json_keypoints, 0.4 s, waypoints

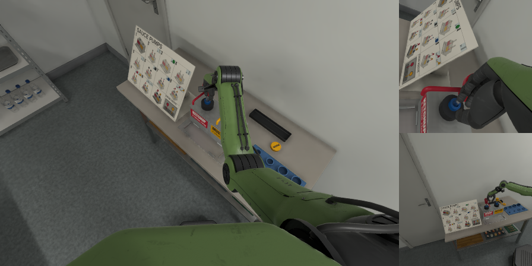R 646 -66 269, 0 3 -100, 98 19 0, 11, tips 15 34 124, 23 60 126, 6 59 125, -10 40 66. Base. Camera 116 -3 878, 50 -2 -87, -4 -100 0
{"arm": {"points": [646.4, -69.7, 389.1, 630.8, -68.5, 269.1, 661.3, -62.6, 269.2], "thumb": [15.2, 33.5, 124.1], "index": [23.3, 59.8, 125.5], "middle": [6.2, 59.4, 124.9], "ring": [-9.8, 39.8, 66.0]}, "base": [0.0, 0.0, 0.000]}

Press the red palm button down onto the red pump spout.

{"arm": {"points": [663.6, -65.7, 388.8, 647.7, -66.5, 268.8, 678.6, -60.5, 268.8], "thumb": [15.2, 33.3, 124.1], "index": [23.3, 59.9, 125.6], "middle": [6.1, 61.7, 126.0], "ring": [-9.8, 40.8, 65.8]}, "base": [-0.3, 0.0, 0.000]}
